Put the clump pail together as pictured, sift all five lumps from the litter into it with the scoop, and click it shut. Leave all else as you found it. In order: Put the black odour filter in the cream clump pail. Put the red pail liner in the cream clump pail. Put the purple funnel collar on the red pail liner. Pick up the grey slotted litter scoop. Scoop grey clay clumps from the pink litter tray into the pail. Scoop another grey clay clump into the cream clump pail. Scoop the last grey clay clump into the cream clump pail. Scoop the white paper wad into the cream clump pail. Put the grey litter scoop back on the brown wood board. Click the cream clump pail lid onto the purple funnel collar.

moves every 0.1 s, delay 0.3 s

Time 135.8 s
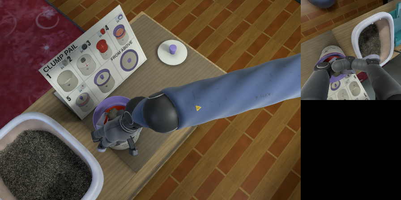C567 R468724309462593496412463471000t500497665i515476621m485532678e609631324

R501491507489500502500i500497494
R501497501496500501500i500496493
Ri500498497
Ri500500501
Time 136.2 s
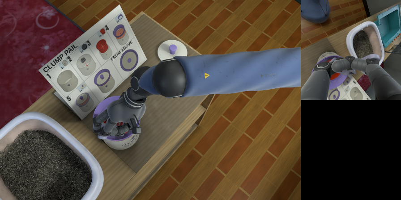C567 R469719314458586472414452482000t500497665i515475618m485532678e618643330

Ri500501503
hold
hold
hold
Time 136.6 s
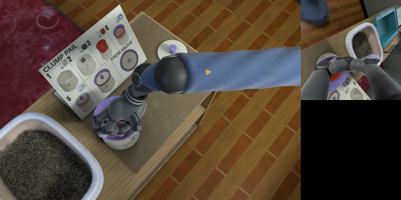C567 R469719314458586472414452482000t500497665i515474617m485532678e618643330

hold
hold
hold
hold
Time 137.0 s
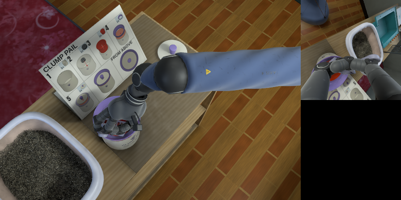C567 R469719314458586472414452482000t500497665i515474619m485532678e618643330

hold
hold
hold
hold
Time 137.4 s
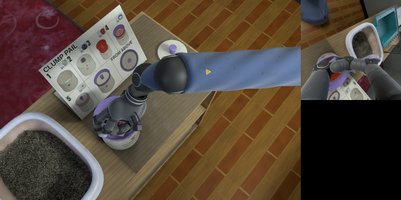C567 R469719314458586472414452482000t500497665i515474619m485532678e618643330

hold
hold
hold
hold
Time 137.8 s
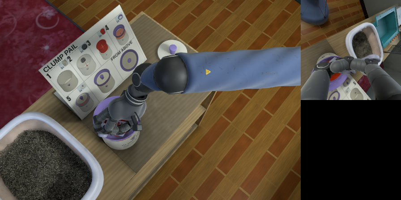C567 R469719314458586472414452482000t500497665i515474619m485532678e618643330

hold
hold
hold
hold
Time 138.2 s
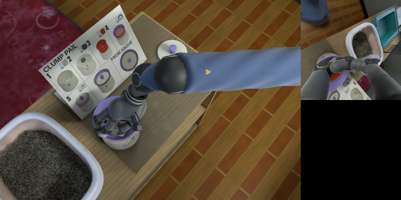C567 R469719314458586472414452482000t500497665i515474619m485532678e618643330

hold
hold
hold
hold
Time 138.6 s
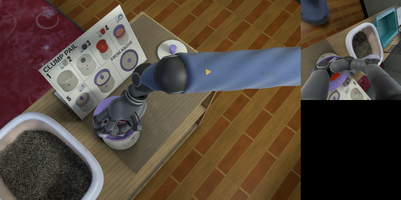C567 R469719314458586472414452482000t500497665i515474619m485532678e618643330

hold
hold
hold
hold
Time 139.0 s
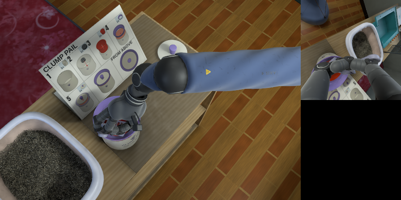C567 R469719314458586472414452482000t500497665i515474619m485532678e618643330

hold
hold
hold
hold
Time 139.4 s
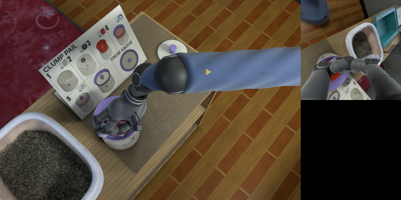C567 R469719314458586472414452482000t500497665i515474619m485532678e618643330

hold
hold
hold
hold
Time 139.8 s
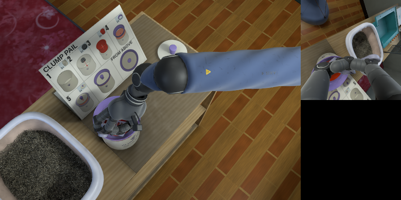C567 R469719314458586472414452482000t500497665i515474619m485532678e618643330

hold
hold
hold
hold
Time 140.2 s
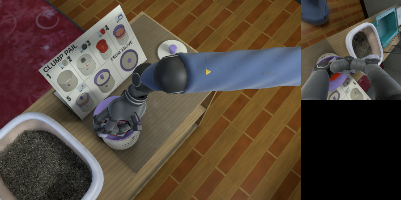C567 R469719314458586472414452482000t500497665i515474619m485532678e618643330

hold
hold
hold
hold
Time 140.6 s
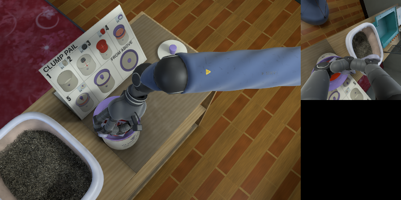C567 R469719314458586472414452482000t500497665i515474619m485532678e618643330

hold
hold
hold
hold
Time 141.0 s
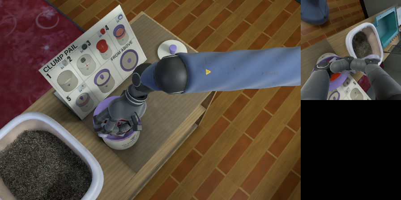C567 R469719314458586472414452482000t500497665i515474619m485532678e618643330

hold
hold
hold
R499482494498499500500
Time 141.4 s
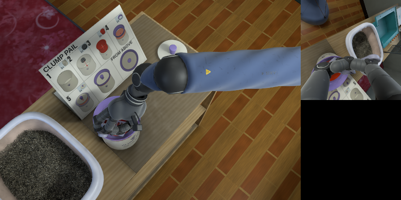C567 R469719314458586472414452482000t500497665i515474619m485532678e618643330

R497466490497499500500
R490463487498498501500e492488494
R481472486498495500500e481488495
R467487486498491500500e462491498
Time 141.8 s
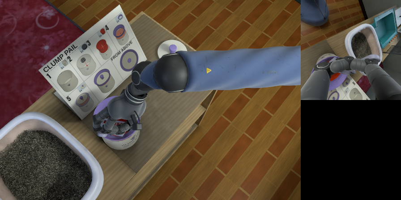C567 R468714313458586470414452483000t500497665i515474619m485532678e618643330

R453499486498487500500e446493500
R446505485498485500500e436495499
R445506484498485500500e434496495
R446506484498485500500e432498492
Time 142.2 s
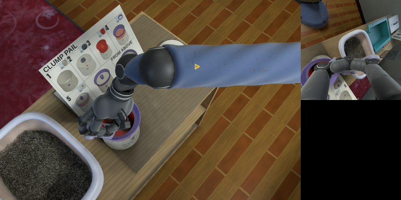C567 R458705308461585464416451476000t500497665i515474619m485532678e609637327

R447505484498485500500e431499488
R446505484498485501500e430499483
R447507485498485501500
R452513490498485500500
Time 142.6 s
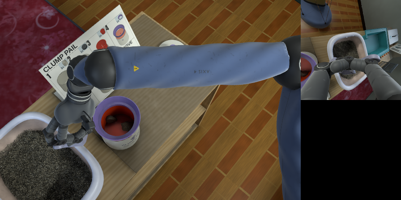C567 R435709302471583453423451460000t500497665i515474619m485532678e581634325

R460520496497485499500
R470530505495484498500
R479537511494484498500
R486539512495488498500
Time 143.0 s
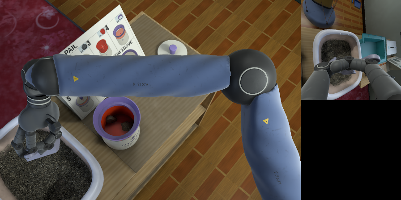C567 R413715298485581443435449444000t500497665i515474619m485532678e544634314

R491538510497492499500
R496536508
R498535506
R498533505502500501500
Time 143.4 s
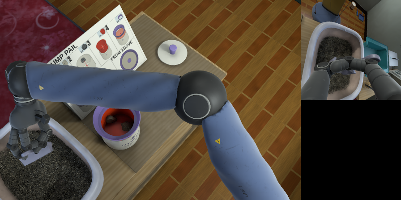C567 R406730303499576436445446437000t500497665i515474619m485532678e523643307

R496529504503500501500
R494524502505501502500
R493521501506501504500
R495519500507500505500
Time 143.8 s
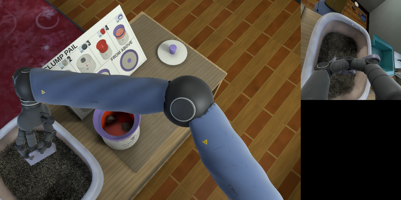C567 R405745306499577437446446435000t500497665i515474619m485532678e520650309

R496519499508500506500
R500519493511501507500e514495508
R505517488514501509500
R508515484515500511500
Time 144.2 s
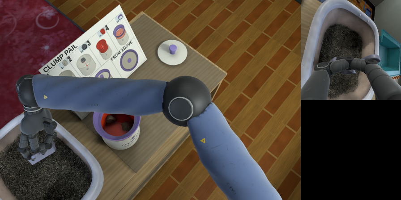C567 R403754306494583444449449431000t500497665i515474619m485532678e521652311

R508515483516500512500
R506518485516501511500
R504519487516501511500
R501520490515501511500
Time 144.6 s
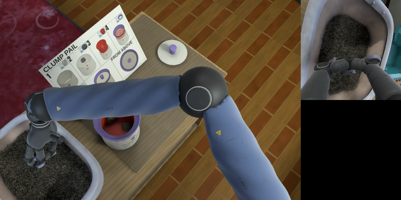C567 R405761302484590459455456422000t500497665i515474619m485532678e529647314

R500519493515500511500
R498518496515500511500e505507507
R497515498515501510500e502509506
R495513500515501510500e498505501
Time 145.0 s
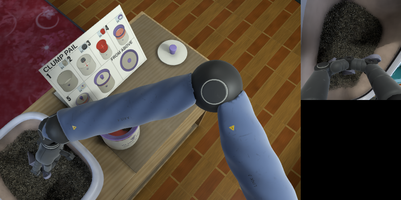C567 R406770298468593483461470413000t500497664i515474619m485532678e537643316

R494511499516500511500
R495511499516500511500i500501500e496508503
R496511499516500512500e496517508
R497511501516501512500i500502501e493516506
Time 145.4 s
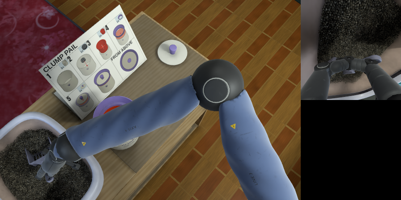C567 R404776299456590500464482409000t500497664i515474619m485532678e537645317

R497510501517501512500i500503502e489513501
R495506501517500511500i500503503e489518503
R495502502516500511500e493524508
R498492501511499508500e500514507
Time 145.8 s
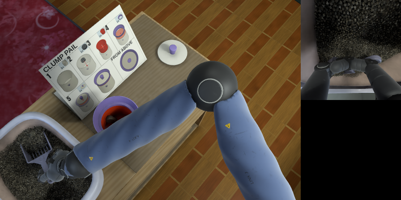C567 R402781300443580519465498406000t500497665i515475618m485532678e535648318

R502485495507497505500e506500504
R504476490503496503500e511490502
R507475487501495501500e515487502
R509475484499494499500e518486502
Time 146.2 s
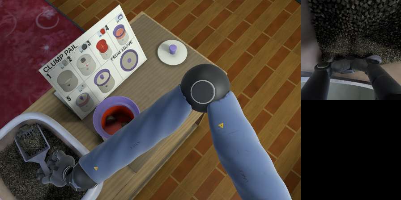C567 R400780301434568532466511407000t500497665i515476620m485532678e533654320

R510477482498493498500i500497498e520487503
R512477480497492497500i500495497e520488503
R512478478497491497500i500494496e521488503
R513477477497491497500i500495497e521489503
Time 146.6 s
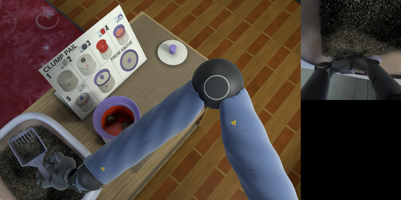C567 R404769294431568526475510404000t500497665i515476620m485532678e541647320

R512479479498492497500i500497498e518491503
R508486486498495498500i500501500e512495503
Re505500503
R499499499500499500500
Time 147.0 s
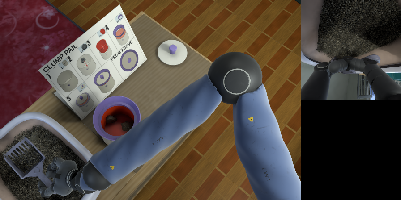C567 R408762286431571516485508401000t500497665i515472618m485532678e547642320

R499499499
hold
hold
hold
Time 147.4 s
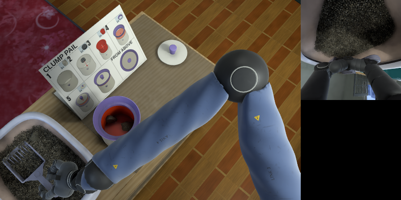C567 R409760284432572512489507401000t500497665i515473618m485532678e550640320

hold
Ri500503501
Ri500504502
Ri500506503
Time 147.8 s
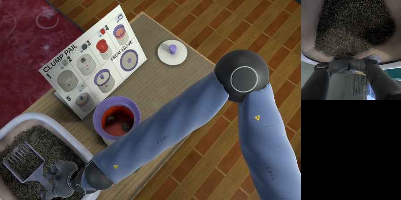C567 R410760284432572512489507401000t500497665i515473618m485532678e550640320

R499498497i500505503
R493498491i500503503
R492499490i500499501
R508499508e512504507
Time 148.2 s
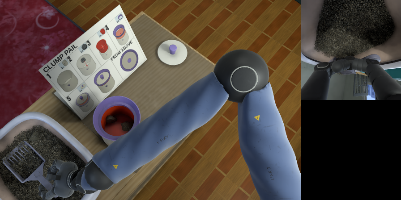C567 R410760284432572513489507401000t500497665i515477620m485532678e550640321

R521499522e529504515
R501498498499500500500e500502501
R479498472498500499500e469499486
R496500490498500496500e495501498
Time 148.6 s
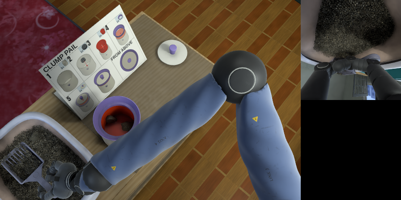C567 R410760285432572513489507401000t500497665i515477621m485532678e549640320

R529499527497500495500e540504519
R520499513495500495500e520503511
R482499469494500495500e467499485
R482501471495500494500e473499488
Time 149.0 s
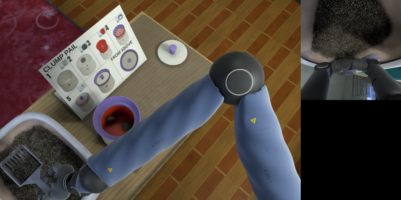C567 R410760284435575511488505401000t500497665i515477621m485532678e548639319

R519501516496500494500e526503512
R529497528497500496500e536505519
R494497488i500497498e486503496
R475500469i500496496e465500486
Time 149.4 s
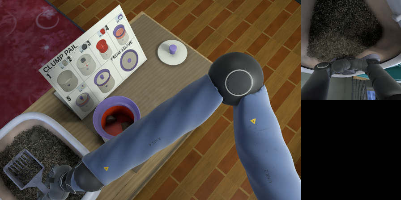C567 R410761280441580505488498401000t500497665i515477621m485532678e547639318

R503501504i500495495e508502505
R525498530501500502500i500496495e538505519
R501496503503500506500i500497497e502504503
R467498468507500508500i500500499e458501482
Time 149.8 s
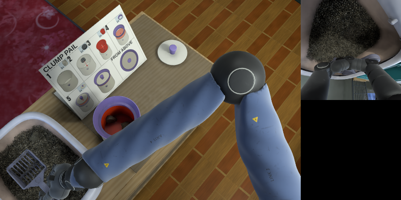C567 R412761282443582503488496401000t500497665i515473618m485532678e550639320

R480499488509500509500e483503495
R516498531510500510500e534509520
R514496525507500509500e524509516
R478498479504500506500e468504488
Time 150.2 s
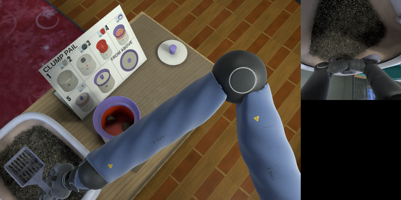C567 R407760279437577508489501401000t500497665i515472617m485532678e547639319

R470500468503500503500
R504500506
R531498532499501500500e544506523
R510498501494500496500e506499502
